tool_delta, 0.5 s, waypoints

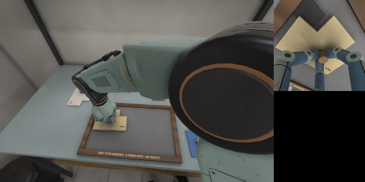R -121 501 286, 9 100 1, 97 -9 23, 7, tips 0 -8 140, 12 13 143, -8 5 142. Base. Camera 528, 0 73 68, 100 0 0

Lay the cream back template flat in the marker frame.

R501496523500498500493t500500501i493489498m503498498 B500500500
